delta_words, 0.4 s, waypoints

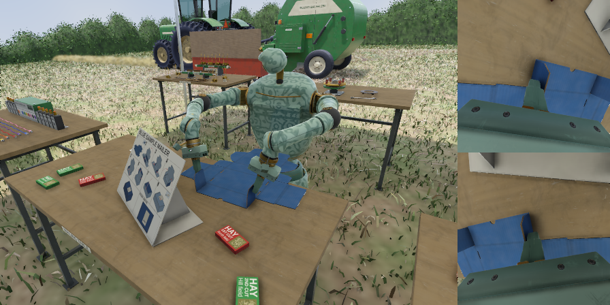R -155 560 1006, 12 94 -31, -83 27 49, 0. L 85 560 859, -33 94 -3, -83 -27 49, 0. Base. Camera 623, -2 42 91, 100 4 0

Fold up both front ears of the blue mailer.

R right 27 down 10 near 17 tipaway 4 tipleft 11 open 1 L left 27 down 9 away 17 tipnear 8 tipright 9 B500500500
